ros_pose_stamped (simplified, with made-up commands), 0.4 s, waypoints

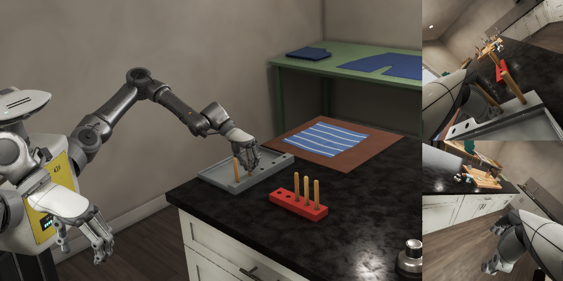R 542 -383 1247, 0 0 -100, 100 0 0, 71, tips 11 7 134, 25 95 136, 6 95 135, -11 96 131. L 593 483 982, 23 -8 -97, -92 30 -24, 6, tips 16 -34 134, 25 -57 135, 6 -56 135, -11 -52 132. Base. Camera 1102 -1010 1791, -36 84 -40, 93 35 -11
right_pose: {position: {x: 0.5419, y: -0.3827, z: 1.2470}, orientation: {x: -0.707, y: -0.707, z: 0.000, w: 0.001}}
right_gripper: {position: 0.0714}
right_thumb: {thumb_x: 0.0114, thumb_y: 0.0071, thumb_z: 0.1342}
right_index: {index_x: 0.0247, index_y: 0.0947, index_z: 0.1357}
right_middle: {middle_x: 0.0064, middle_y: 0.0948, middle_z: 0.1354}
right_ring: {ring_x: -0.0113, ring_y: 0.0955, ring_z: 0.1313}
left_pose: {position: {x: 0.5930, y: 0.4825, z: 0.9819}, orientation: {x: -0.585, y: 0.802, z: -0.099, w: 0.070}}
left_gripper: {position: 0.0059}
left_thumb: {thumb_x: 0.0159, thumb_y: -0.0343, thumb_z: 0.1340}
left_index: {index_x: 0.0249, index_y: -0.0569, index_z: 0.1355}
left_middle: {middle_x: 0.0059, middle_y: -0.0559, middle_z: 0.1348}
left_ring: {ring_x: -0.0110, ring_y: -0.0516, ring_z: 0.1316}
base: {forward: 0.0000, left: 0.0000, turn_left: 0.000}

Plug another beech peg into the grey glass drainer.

right_pose: {position: {x: 0.5424, y: -0.3826, z: 1.2468}, orientation: {x: -0.707, y: -0.707, z: 0.000, w: 0.001}}
right_thumb: {thumb_x: 0.0117, thumb_y: 0.0068, thumb_z: 0.1343}
right_index: {index_x: 0.0247, index_y: 0.0949, index_z: 0.1357}
right_middle: {middle_x: 0.0065, middle_y: 0.0949, middle_z: 0.1354}
right_ring: {ring_x: -0.0113, ring_y: 0.0954, ring_z: 0.1313}
left_pose: {position: {x: 0.5937, y: 0.4825, z: 0.9769}, orientation: {x: -0.586, y: 0.801, z: -0.098, w: 0.069}}
left_gripper: {position: 0.0000}
left_thumb: {thumb_x: 0.0134, thumb_y: -0.0434, thumb_z: 0.1314}
left_index: {index_x: 0.0240, index_y: -0.0521, index_z: 0.1339}
left_middle: {middle_x: 0.0058, middle_y: -0.0530, middle_z: 0.1330}
left_ring: {ring_x: -0.0111, ring_y: -0.0516, ring_z: 0.1316}
base: {forward: 0.0000, left: 0.0001, turn_left: 0.000}
